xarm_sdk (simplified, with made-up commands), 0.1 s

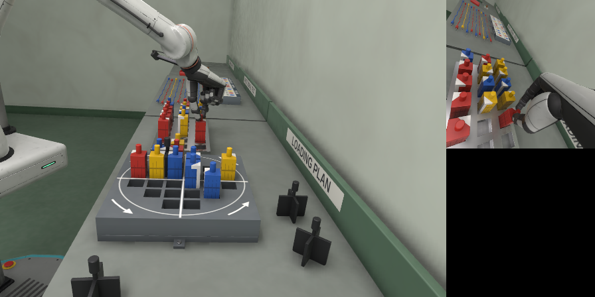R 489 493 137, 0 7 -100, 27 96 7, 0, tips 22 49 176, 23 78 178, 9 62 92, -14 58 82, -30 58 74. Camera 907 -492 443, -29 88 -37, 94 34 7
arm.set_servo_cartesian([489.3, 493.1, 136.8, 175.8, -0.9, 164.5])
arm.set_gripper_position(0)
arm.move_thumb(21.6, 49.1, 176.5)
arm.move_index(23.4, 78.3, 178.1)
arm.move_middle(9.3, 62.0, 92.4)
arm.move_ring(-13.6, 57.8, 82.3)
arm.move_little(-30.2, 58.2, 74.3)

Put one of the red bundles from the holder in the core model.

arm.set_servo_cartesian([489.4, 493.1, 136.9, 175.8, -1.0, 164.5])
arm.move_thumb(23.3, 65.1, 171.8)
arm.move_index(25.8, 62.7, 172.4)
arm.move_middle(9.2, 63.0, 90.0)
arm.move_ring(-14.7, 59.2, 80.0)
arm.move_little(-30.2, 59.2, 72.3)
